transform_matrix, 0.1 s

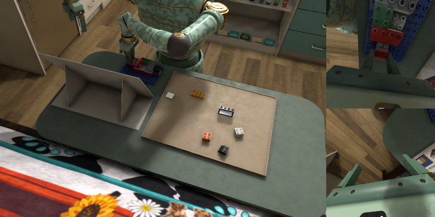R 455 -332 183, 0 0 -100, 35 94 0, 110. L 411 -69 46, 0 -1 -100, 99 12 0, 31. Base. Camera 1272 590 957, -56 -31 -77, -50 87 2
right matrix: -0.939 0.345 0.003 0.455 0.345 0.939 -0.001 -0.332 -0.003 0.001 -1.000 0.183; gripper: 0.110
left matrix: -0.124 0.992 -0.004 0.411 0.992 0.124 -0.006 -0.069 -0.005 -0.005 -1.000 0.046; gripper: 0.031
base: 0.000 0.000 0.000

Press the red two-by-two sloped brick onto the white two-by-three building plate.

right matrix: -0.939 0.345 0.003 0.455 0.345 0.939 -0.001 -0.332 -0.003 0.000 -1.000 0.183
left matrix: -0.124 0.992 -0.002 0.412 0.992 0.124 0.002 -0.069 0.002 -0.002 -1.000 0.046; gripper: 0.046
